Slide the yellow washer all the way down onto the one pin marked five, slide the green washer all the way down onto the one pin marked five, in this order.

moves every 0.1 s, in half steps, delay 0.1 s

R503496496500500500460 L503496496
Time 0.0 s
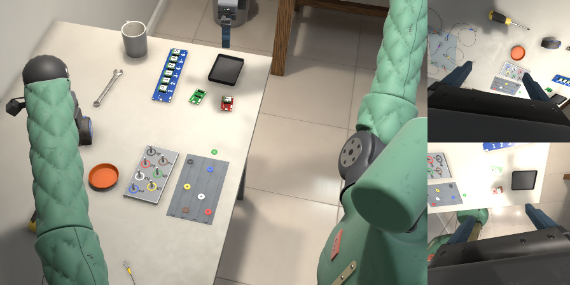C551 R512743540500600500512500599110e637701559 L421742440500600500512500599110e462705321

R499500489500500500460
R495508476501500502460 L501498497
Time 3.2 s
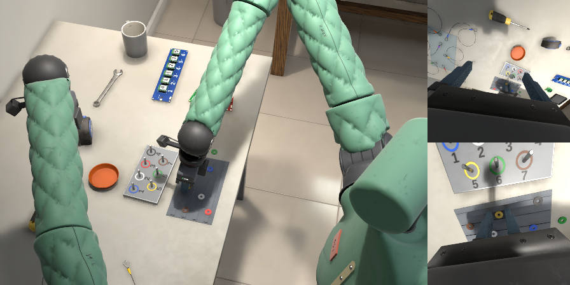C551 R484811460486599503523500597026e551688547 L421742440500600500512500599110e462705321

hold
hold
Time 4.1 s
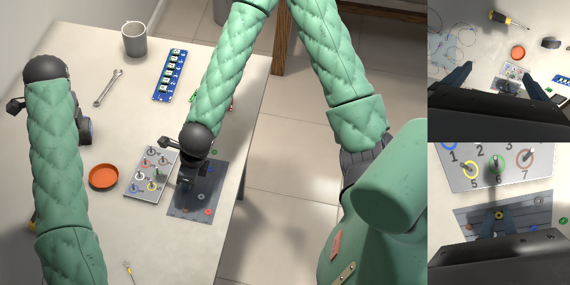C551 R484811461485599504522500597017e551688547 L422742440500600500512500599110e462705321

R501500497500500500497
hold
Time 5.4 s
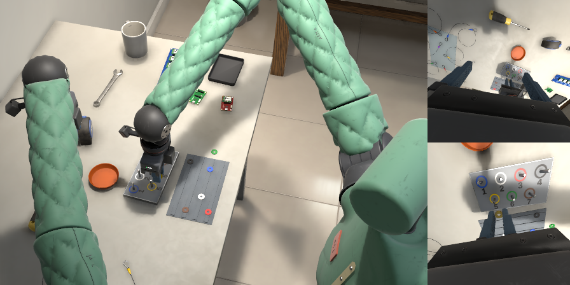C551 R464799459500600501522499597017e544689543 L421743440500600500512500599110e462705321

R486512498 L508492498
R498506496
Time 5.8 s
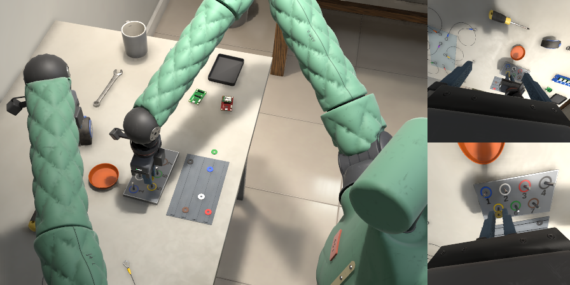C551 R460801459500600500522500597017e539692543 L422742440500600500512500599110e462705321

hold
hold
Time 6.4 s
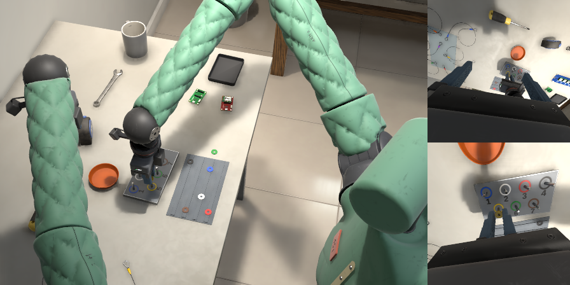C551 R460801459500600500522500597017e539692543 L422742440500600500512500599110e462705321

R501496497
R501496497
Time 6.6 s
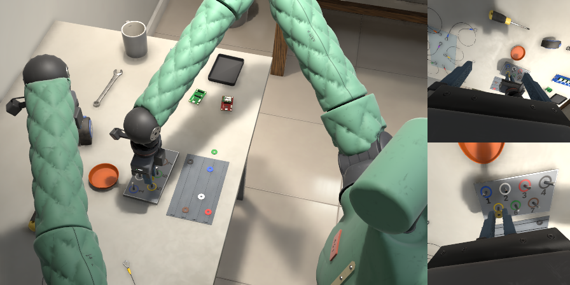C551 R460800459500600500522500597017e539692543 L422742440500600500512500599110e462705321

hold
R504498498498500496500
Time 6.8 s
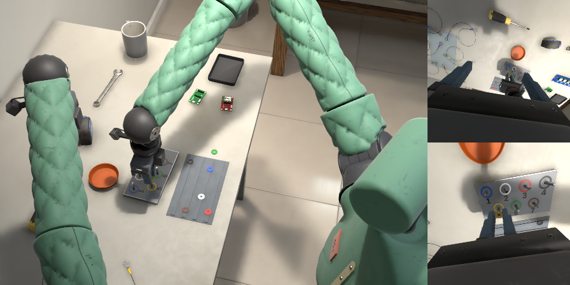C551 R460800459500600500522500597017e539692543 L421742440500600500512500599110e462705321

R502500499497500486500
R501504497496500479500
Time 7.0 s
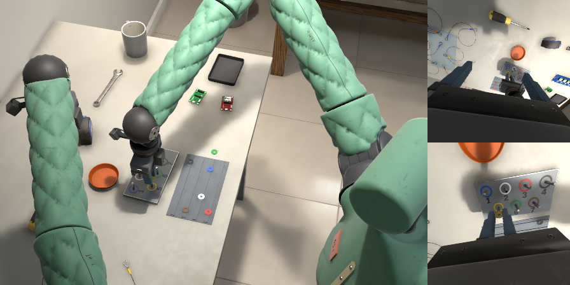C551 R461801459502600499522500597017e539692543 L422742440500600500512500599110e462705321

R501504497
R502504499 L501498497
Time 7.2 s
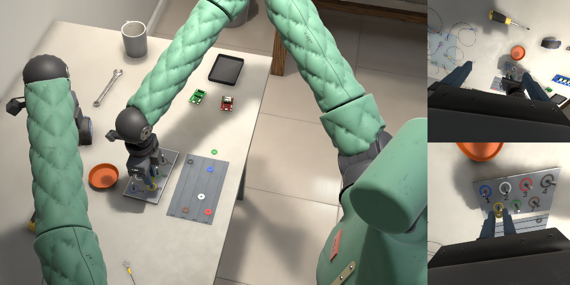C551 R460801459510599498522500597017e536693542 L421742440500600500512500599110e462705321

R504502498
R503500496
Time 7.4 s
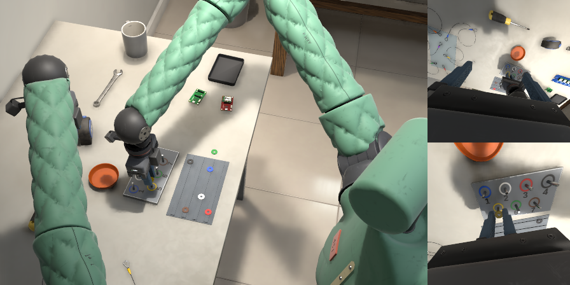C551 R460802459510599498522500597017e536694542 L421742440500600500512500599110e462705321

R501502497
R500504500
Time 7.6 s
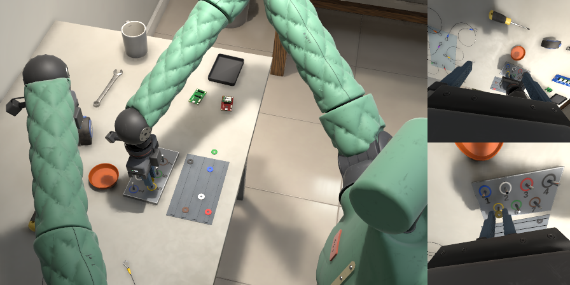C551 R460802459510599498522500597017e535694542 L422742440500600500512500599110e462705321

R502506499
R502506499
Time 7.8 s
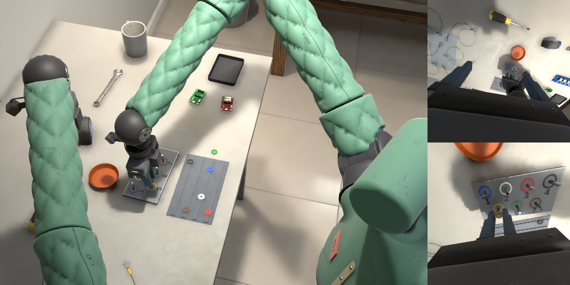C551 R460803459510599498522500597017e535694542 L421742440500600500512500599110e462705321

R502506499501500502500
R501506497
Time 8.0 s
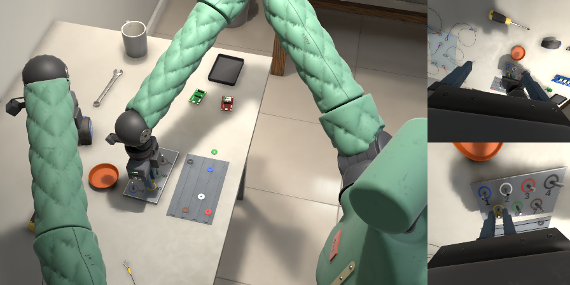C551 R460804459510599498522500597017e535694542 L421742440500600500512500599110e462705321

R501506497502500504500
R502508499500500504500
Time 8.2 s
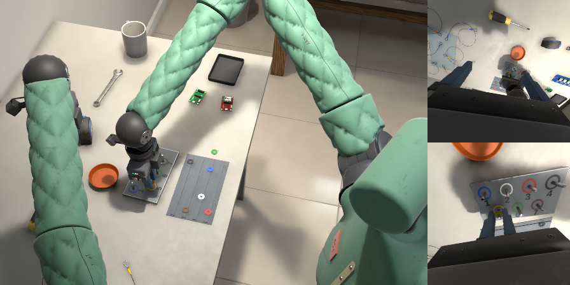C551 R460805459509600498522500597017e534695542 L421742440500600500512500599110e462705321

R502508499500500504500
R502506499
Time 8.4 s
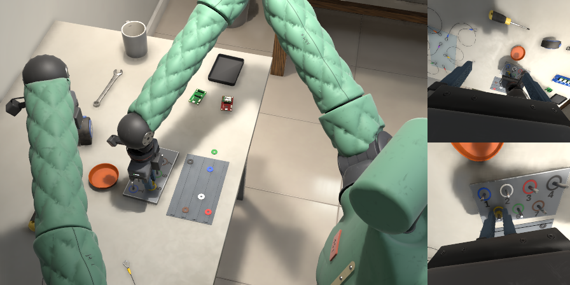C551 R460807459507600498522500597017e534695542 L421742440500600500512500599110e462705321

R503506496501500502500
R503506496502500504500
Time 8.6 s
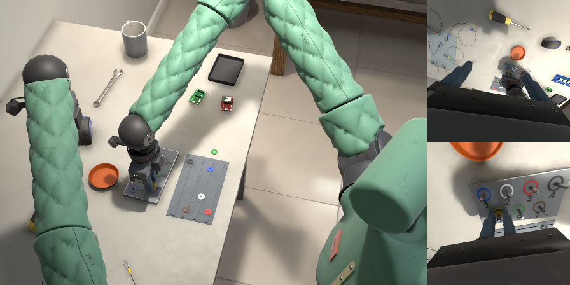C551 R460808459507600498522500597017e534695542 L421742440500600500512500599110e462705321

R502506499
hold
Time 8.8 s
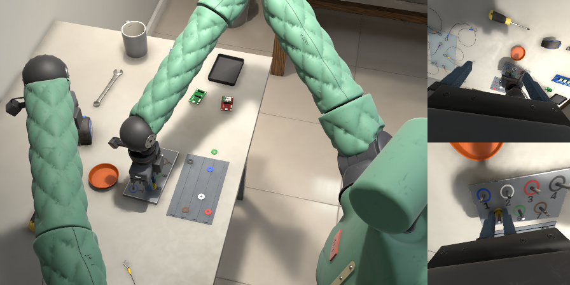C551 R460809459505600499522500597017e534695542 L421742440500600500512500599110e462705321

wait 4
R501498497
hold
hold
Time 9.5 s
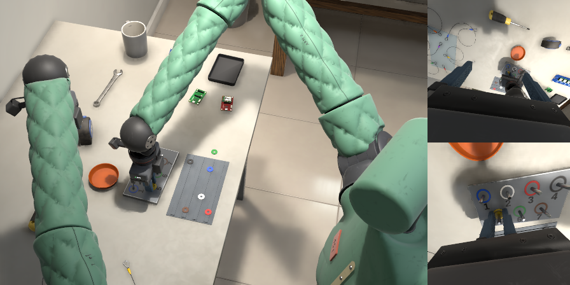C551 R460809459505600499522500597017e534695542 L421742440500600500512500599110e462705321

R501496497500500500510
hold
hold
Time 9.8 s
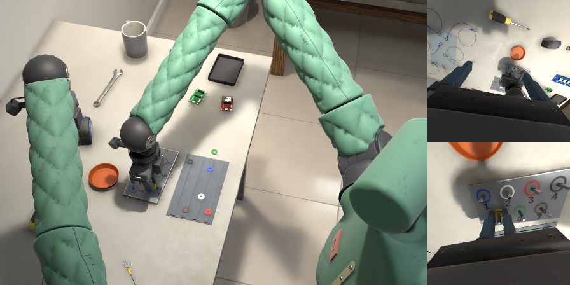C551 R460809459505600499522500597018e534695542 L421742440500600500512500599110e462705321

hold
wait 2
R502482499
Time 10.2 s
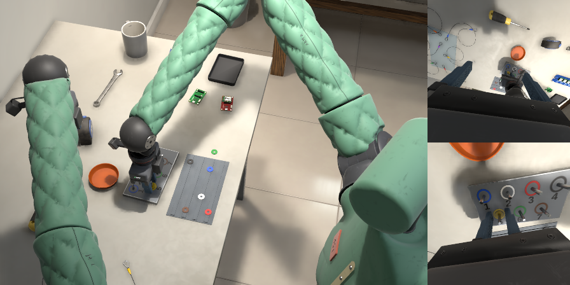C551 R460809459505600499522500597027e534695542 L421742440500600500512500599110e462705321

R504464498500498500500
R508442503500490500500e516500510
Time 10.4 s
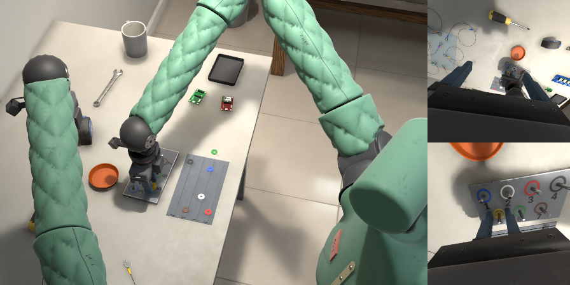C551 R460808459505600499522500597027e534694542 L421742440500600500512500599110e462705321

R518434509500478500500e527504518
R537456524501462502500e539516534
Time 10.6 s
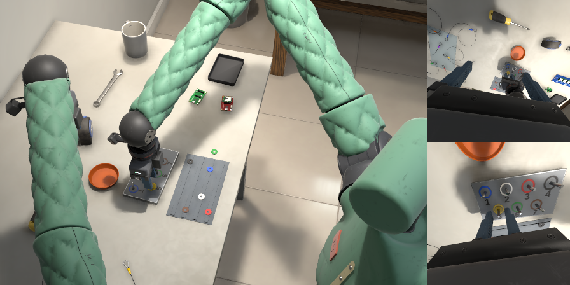C551 R461802460506600499519500598027e537693543 L421742440500600500512500599110e462705321

R554484536501448502500
R558502540501442502500
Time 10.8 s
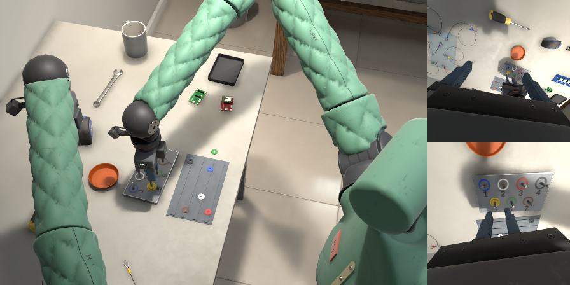C551 R464797462505600500506500600027e543694547 L421742440500600500512500599110e462705321

R552504537501442502500
R550506533500440500500
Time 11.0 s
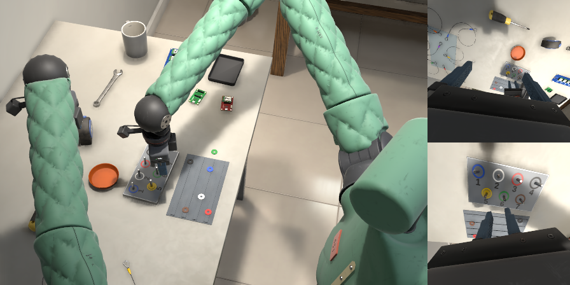C551 R470797467504600501484500599027e549698553 L422742440500600500512500599110e462705321

R546504531500442500500e541550542
R548504530500440500500
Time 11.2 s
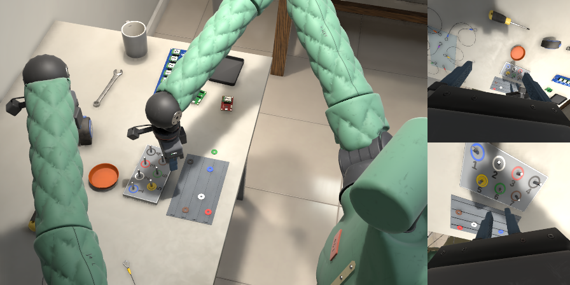C551 R476798471503600501462500592027e555702557 L421742440500600500512500599110e462705321

R546504531499442503500
R546504531499442503500
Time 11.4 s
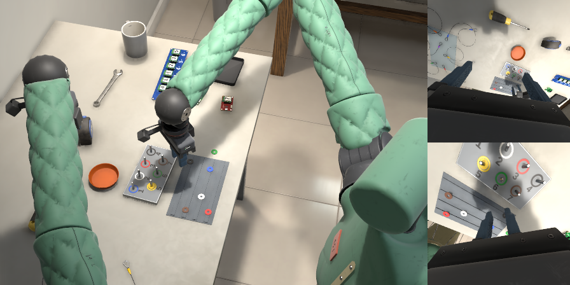C551 R481799474503600502442500581027e561708562 L421742440500600500512500599110e462705321

R549504531500442500500
R550504533500442500500e558564536
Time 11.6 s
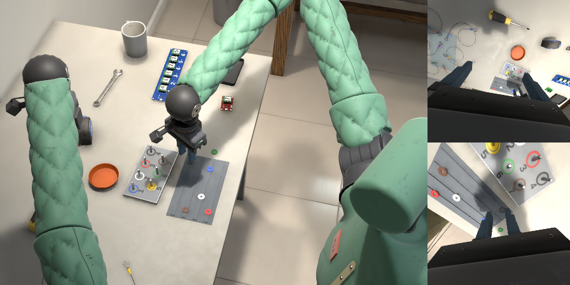C551 R486800478501600501425500566027e569714567 L422742440500600500512500599110e462705321

R553506534500442500500e566574539
R554506536500448500500e565578532
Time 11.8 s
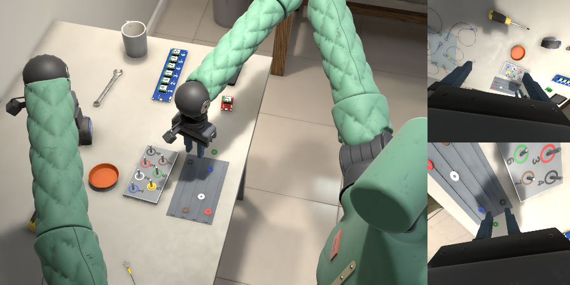C551 R491801482500600501412500548027e576721571 L421742440500600500512500599110e462705321

R553504534500456500500
R542502526499468498500
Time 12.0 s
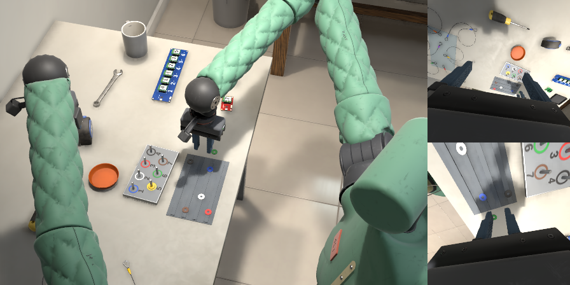C551 R497802486500600501404500529027e584730575 L421742440500600500512500599110e462705321

R529500517499480498500
R515500508
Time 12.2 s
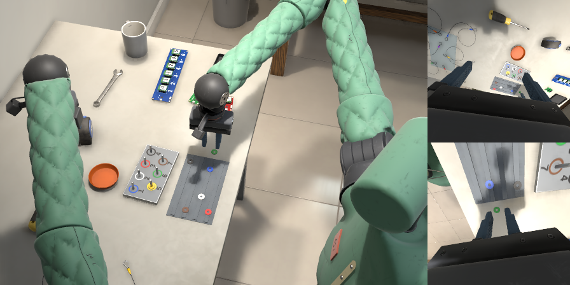C551 R502802489500600500401500516027e591738577 L422742440500600500512500599110e462705321

hold
hold
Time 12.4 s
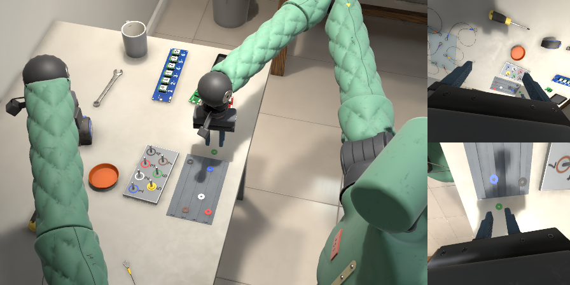C551 R503802491500600500401500512027e593741578 L421742440500600500512500599110e462705321

hold
R502510499
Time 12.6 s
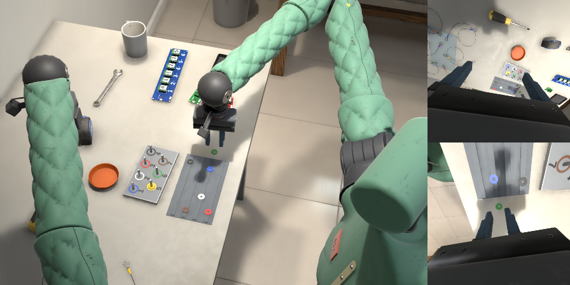C551 R503803491500600500401500512027e593741578 L421742440500600500512500599110e462705321

R502524499501500502500
R501534497
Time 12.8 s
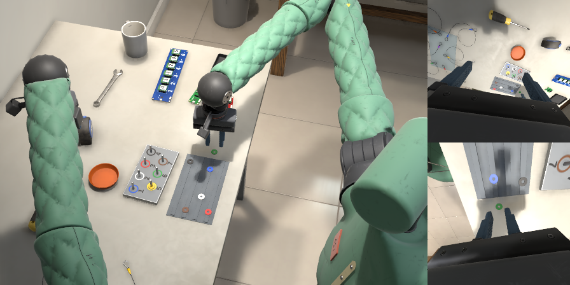C551 R503804491500600500401500512027e594741578 L421742440500600500512500599110e462705321

R501538497
R502528499
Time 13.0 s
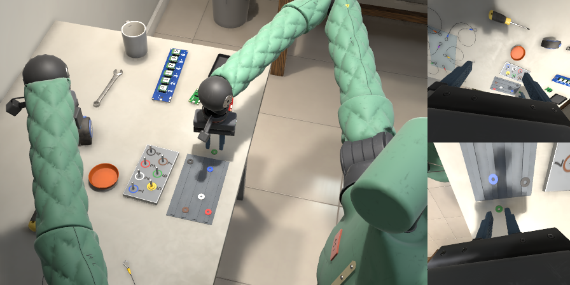C551 R503808491500600500401500512027e593742578 L421742440500600500512500599110e462705321

R502514499
R502504499
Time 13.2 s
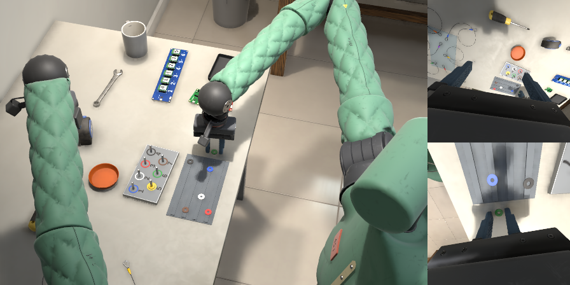C551 R503812491500600500401500512027e593743578 L421742440500600500512500599110e462705321

hold
hold
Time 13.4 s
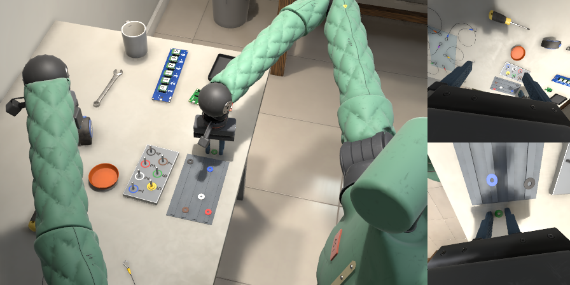C551 R503812491500600500401500512027e593743578 L421742440500600500512500599110e462705321

R501498497500500500492
hold
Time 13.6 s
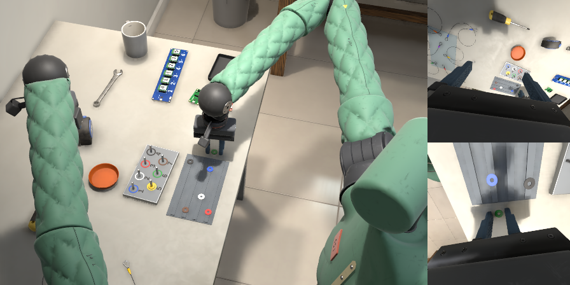C551 R503812491500600500401500512027e593743578 L421742440500600500512500599110e462705321

hold
hold
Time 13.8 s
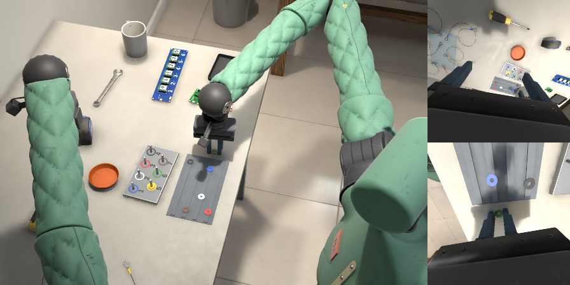C551 R503812491500600500401500512019e593743578 L421742440500600500512500599110e462705321

R502498499500500500497
hold
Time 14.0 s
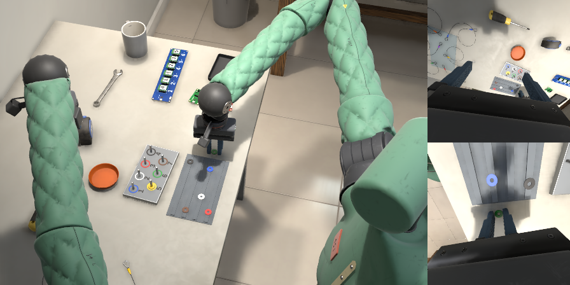C551 R503812491500600500401500512017e592743578 L421742440500600500512500599110e462705321

hold
hold
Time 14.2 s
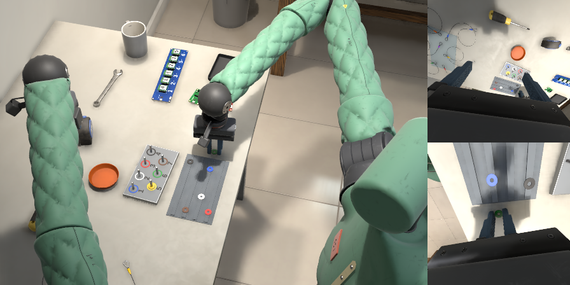C551 R503812491500600500401500512017e593743578 L421742440500600500512500599110e462705321

R502484499
R501466497501500502491
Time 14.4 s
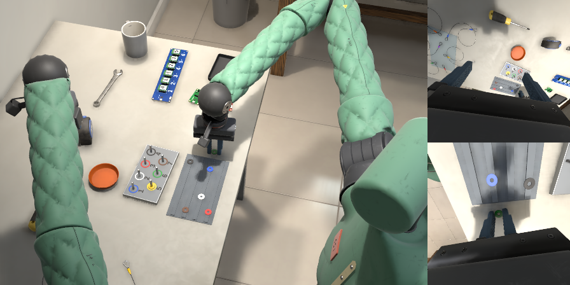C551 R503812491500600500401500512017e593743578 L421742440500600500512500599110e462705321

R496440493501500502491e491480495
R487426487500500500492e478458491
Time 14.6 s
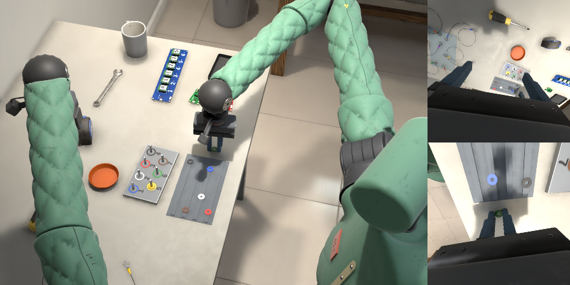C551 R503808491499600500401499512017e593742578 L421742440500600500512500599110e462705321

R462444468e440416478
R437470449e401392462
